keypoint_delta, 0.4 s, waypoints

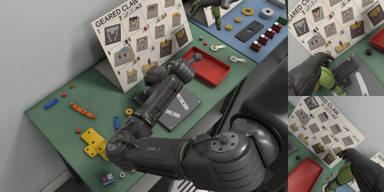R 238 733 858, 1 100 -1, -81 1 58, 96, tips 15 -12 123, 21 106 124, 4 106 125, -13 107 122, -28 104 102. L 57 864 643, 0 100 2, 69 1 -72, 72, tips 15 12 123, 15 -105 123, 6 -44 76, -10 -40 66, -22 -39 59. Base. Camera 915, 0 82 57, 100 0 0

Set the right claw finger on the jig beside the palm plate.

R500500500t500500500i500500500m500500500r500500500l500500500 L491485496488500517512500483t501488501i500518498m500500499r500499500l500500500 B500500500
